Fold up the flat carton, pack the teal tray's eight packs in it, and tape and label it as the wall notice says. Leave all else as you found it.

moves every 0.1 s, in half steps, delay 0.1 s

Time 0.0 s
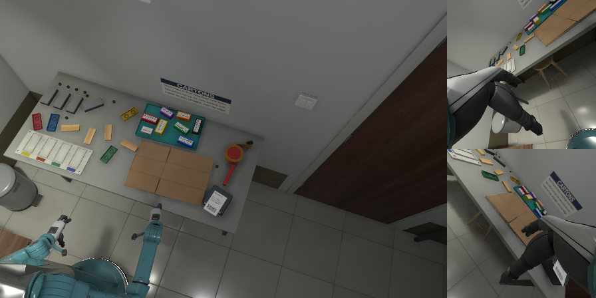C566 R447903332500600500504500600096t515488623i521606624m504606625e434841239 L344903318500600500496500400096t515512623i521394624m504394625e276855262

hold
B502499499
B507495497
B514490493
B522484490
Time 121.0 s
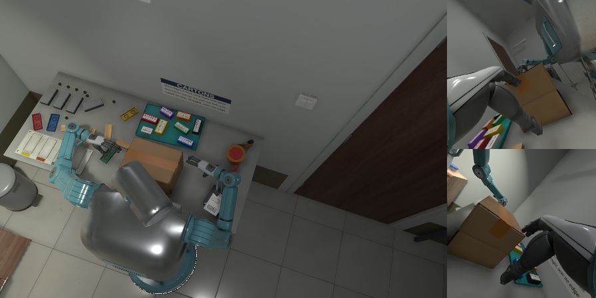C566 R492895394450583525431445547096t515488623i522606624m504606625e523894309 L383906420562570465427568509096t515512623i521394624m505394625e340873376

R487548471493474528500
R490548471493472528500e488504508
R490546474494474526500
R494530485497484516500
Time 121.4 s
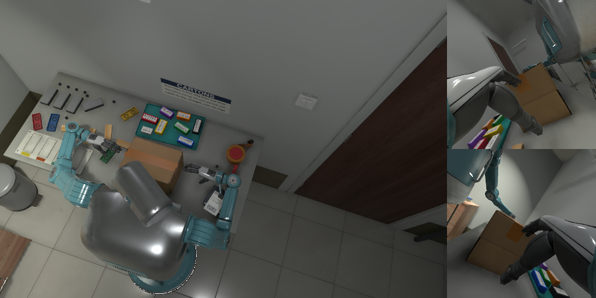C566 R489904388433573511435435538096t515488623i522606624m504606625e522894309 L383906420562570465427568509096t515512623i521394624m505394625e340873376

hold
hold
hold
R485540506 L514540496
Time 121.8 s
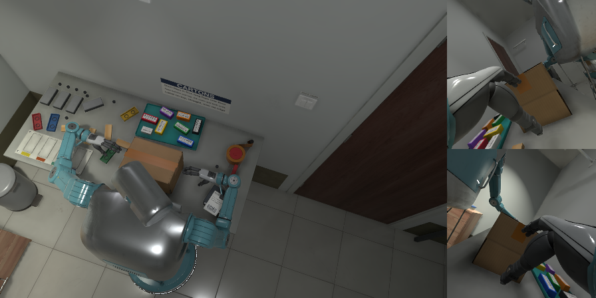C566 R489906386429570507436432535096t515488623i522606624m504606625e521895310 L383906420562570465427568509096t515512623i521394624m505394625e340873376

R472576508 L530574491
R467566509 L535566490
R471534510e492500506 L530534491
R474512510e502498504 L526514490
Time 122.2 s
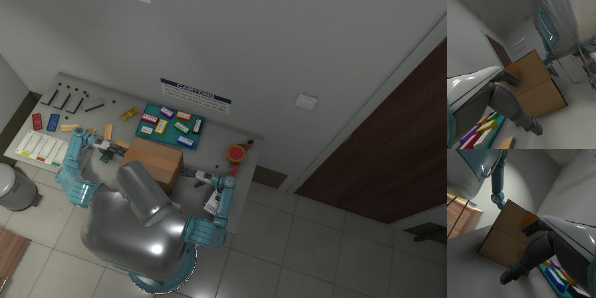C566 R483918388429570507436432536096t515488623i522606624m504606625e518895311 L388918419562570464428568509096t515512623i521394624m505394625e346876377

R476502506497500500500e503498503 L523502491497500500500
R480486502485500506500e502500501 L509486492485500503500
R481472495473502514500m500502500 L498472490469498506500m499499500
R479466493466502516500m501504500 L495466488462498508500m499497500
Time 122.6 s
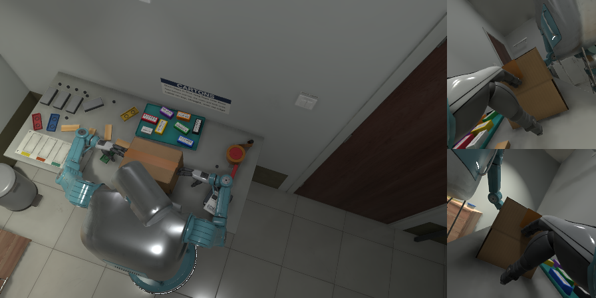C566 R479917389427568503438433541096t515488623i521603625m504603626e518895312 L391917417561568460427568503096t515512623i521397625m505396625e346878376

R479464491465502518500i500504499m501505500 L493466486461498507500i500495499
R481468492463502516500i500505498m501506499 L495470488461498507500m500496499
R481470492463502516500i500506498m501507499 L495472488461498509500i501494498m500495499e482490493
R479474491463500516500m501507499 L495476488461498509500i501494498m499494499e482490493
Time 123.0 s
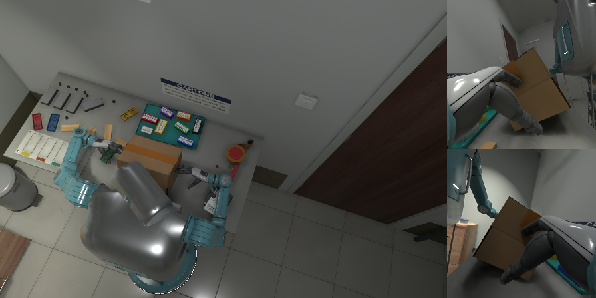C566 R476909386419558488448438559096t515487623i521603625m504603626e518895311 L389909414559557443424562483096t515512623i521397625m504396625e344877375

R479478491465502518500i500506497m501508499 L495480488461496509500i501494498
R478484492463502516500i500506497m501508499e496500492 L495486488461496509500i501494498
R478488492463502516500m501509499e510498488 L495490488461496509500i501494498m499494500
R478492492464502515500e510498488 L495494488461498509500
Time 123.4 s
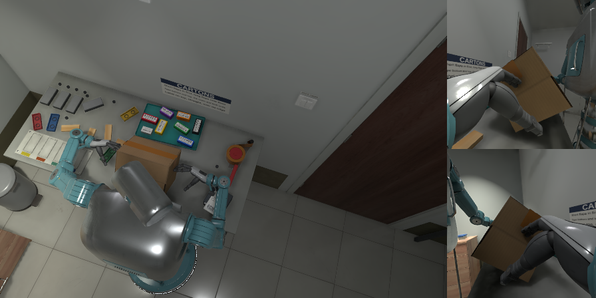C566 R473905384412542478457450575096t515487623i521604625m504603625e517896309 L386905412559542431422551464096t515512623i521395624m504395625e341875373

R479494491464502515500i500506497m501510499 L496496486461498509500
R478496492463502516500m501511499 L495498488463498511500m499494499
R478496492463502516500 L496498489463496511500
R478496492463502513500i500503499m501512498 L496498489463496511500i501497499m499493499
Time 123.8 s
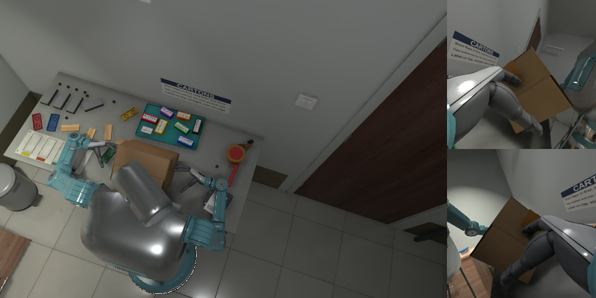C566 R470903383407525472465467588096t515487623i521606624m504603625e517896306 L384903410560526424421533449096t515512623i521393624m504395625e339874371

R478494492463502513500i500501500m501512498 L496498489463498511500
R478494495463502513500i500499500m501513498 L498498490463498511500i501498499
R478494495464502515500 L498496490460498511500i501499500
R480496496464502515500 L498498490461498512500m499493499
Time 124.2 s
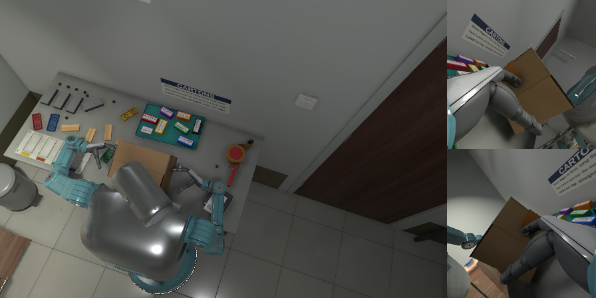C566 R468902382404509472471489595096t515487623i521606624m504605625e516896302 L382902408562509422422512439096t515512623i521392623m504394625e337874369

R477498496463502513500m501511498 L498500490463498511500i501500500
R478498498463502513500i500501500 L499500492463498511500
R478500498463500513500m501509499 L501502493461498512500i500501500m499492499
R478502498463500513500 L501502493461498512500e484486494
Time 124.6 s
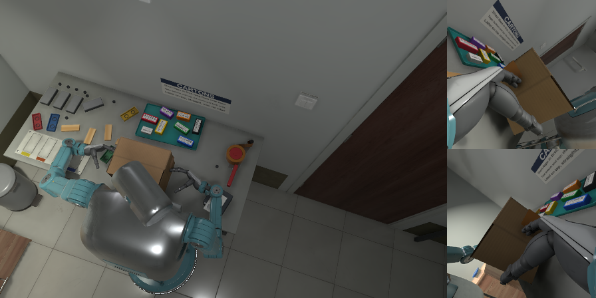C566 R465902381403493477476513596096t515487623i521606624m504610624e515896298 L380901408566493425425488435096t515512623i522392623m504395625e333872366

R479500501467500512500m501506500 L502504494465500510500i500502500
R482498500480498509500m501504500 L505502494478502505500
R486498499m501503500 Li500502501m500491499
Rm501503500 L508498494498504499500i500501501
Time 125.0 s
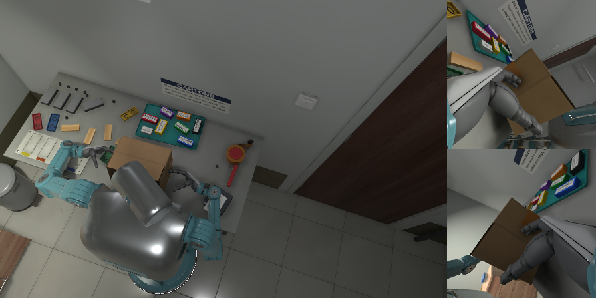C566 R464902382403484482478530593096t515488623i521606624m504610625e515896296 L379902408569483430428470437096t515512623i522394623m503395625e331870364

Rm501502500 Li500500501m500490499
hold
R488496498499496504500m501502500 L508498496496504499500
R484496500485498508500 L505500497485502503500m500491499
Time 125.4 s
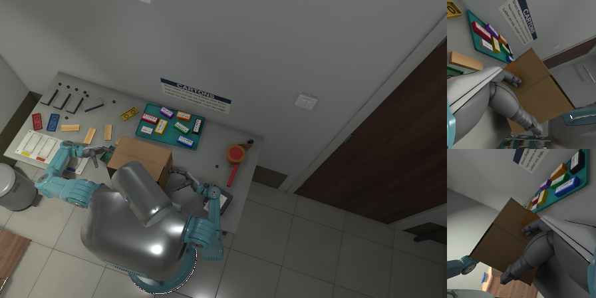C566 R464902382403484482477530593096t515488623i521606624m504607625e515896296 L379902408569484430429470437096t515512623i522394624m504393625e330869364

R480496502470500511500 L503500497471500507500
R479492503464500512500 L503494497464498509500
R481488505464500512500 L503490497463498511500m501494500
R481486505464500512500m501507500 L504488498461500512500m501496500e486486491
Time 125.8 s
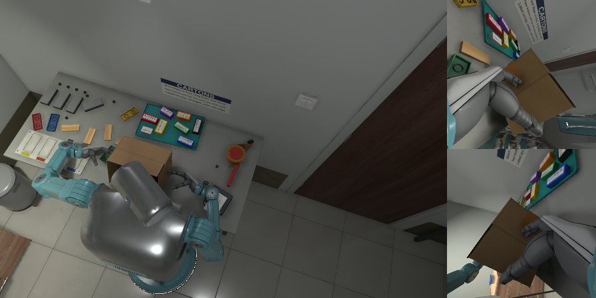C566 R462901383404476489478548585096t515488623i521606624m504605625e515896295 L379901409573475437434452442096t515512623i522394624m504390625e328867363

R479486506461500512500 L503486500461500512500e488488493
R481484507461502512500m501508500 L503486500463500511500m500498500
R481486507464502512500 L504488501463500511500m499499500e490488497
R481488510464500512500 L506490502463500511500m499500500e494494498
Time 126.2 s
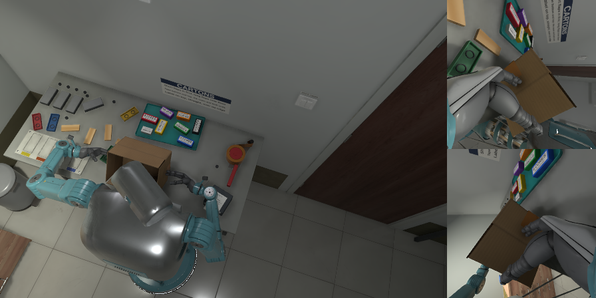C566 R460899385405468501477571567096t515487623i521606624m504607626e518895294 L378899410579468448444429457096t515512623i522394624m505390625e324863361

R481490513461500512500m501507499 L505492504463500511500e496492502
R481494513461500512500 L505496504461500512500m499499501
R481498510463500511500m501504500 L506500505461500512500m499499501
R484502513463500511500m501501500 L508504506463502511500
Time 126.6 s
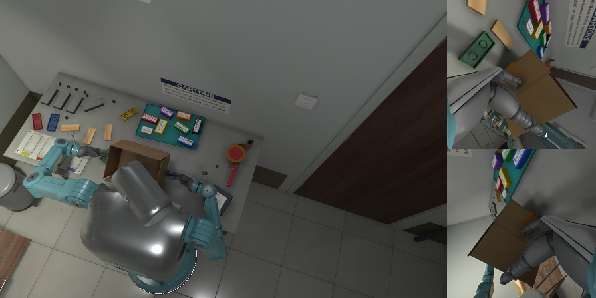C566 R459899388407466511475584548096t515487623i521606624m504611624e519895297 L377898412584466458453416474096t515512623i522394624m504393625e323860362

R486506514463500511500m501499501 L509506508464502512500
R486510517461502512500m501498501 L509510508463500513500
R487512515461500512500m501497501 L511516509461500512500
R489520517464500512500 L512524510461500512500
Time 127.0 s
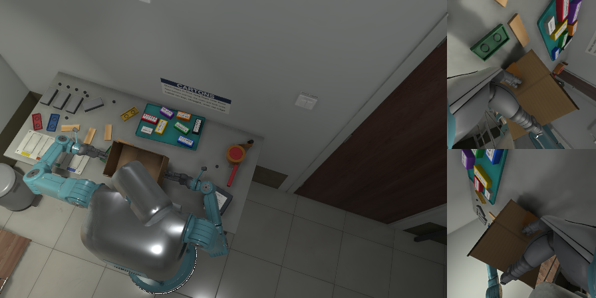C566 R458901391408467523472593522096t515488623i521606624m504611624e520895301 L377901415589467468464407497096t515512623i522394624m504394625e323858365

R490530518463500511500m501497502 L514534511463500513500
R493538518463500511500m501497502 L517540511463500513500
R497538516465500510500 L514540511465500510500
R513524506477500509500m501499501 L493526512478500505500
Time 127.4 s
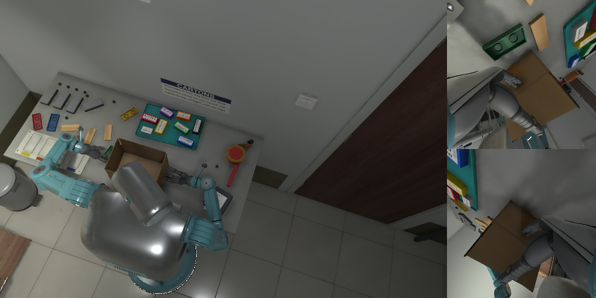C566 R458910395410471532467594493096t515488623i521606624m504602626e520895309 L379910419593471477476406524096t515512623i522394624m504395626e329863372

R534504494m501504500 L470506514
R543472486502502501500m500502499 L459472512500500497500m501499500
R538444485507502501500m499501499 L462444508504500495500m501502500
R526416488508500499500 L471416504507500495500
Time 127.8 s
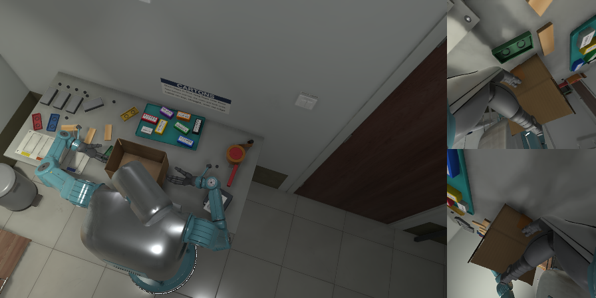C566 R464907393411470533465593491096t515487623i521606624m505606626e523894307 L373907421593470478476407527096t515512623i522394624m504392626e331863375

R516406490508500499500e521492494 L480406502508500496500
R508436494507500501500 L490436500
L497476500
hold
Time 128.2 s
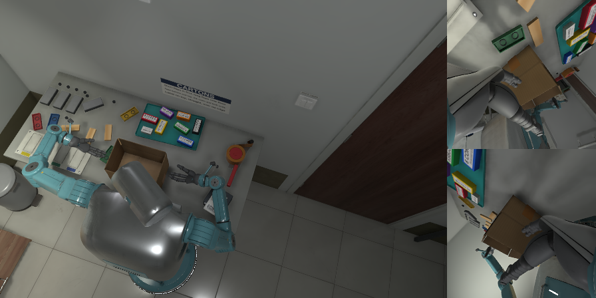C566 R467892391411469532466594496096t515487623i521606624m504606626e527892305 L369892421592469477474406523096t515512623i522394624m504393626e323853372

hold
E502500
E516502
E543506
